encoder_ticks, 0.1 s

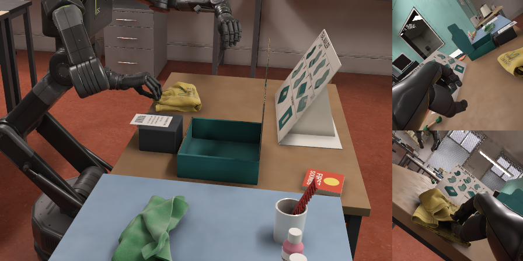R joints 46 45 -122 131 -59 -92 106, 302 -105 806, 66 15 -74, 72 17 67, 0, tips 14 41 123, 21 53 125, 4 53 124, -13 49 122, -28 51 109. L joints 50 52 -47 90 119 -51 -61, 515 170 932, 17 -47 -87, -29 82 -50, 30, tips 15 -24 125, 21 -69 125, 4 -69 125, -12 -69 121, -27 -72 110. Torso joints 284. Base. Camera 685 -1744 1468, -13 89 -43, 99 16 3
2575,2557,659,3536,1371,1004,3255,0,14,41,123,21,53,125,4,53,124,-13,49,122,-28,51,109,2612,2638,1512,3070,3404,1462,1349,30,15,-24,125,21,-69,125,4,-69,125,-12,-69,121,-27,-72,110,284,0,0,2048

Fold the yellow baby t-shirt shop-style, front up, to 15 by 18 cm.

2575,2557,659,3536,1371,1005,3255,11,15,30,124,21,63,125,4,64,125,-13,61,122,-29,64,110,2612,2638,1512,3070,3404,1462,1349,30,15,-23,124,21,-69,125,4,-69,126,-12,-69,121,-28,-71,110,284,0,0,2048
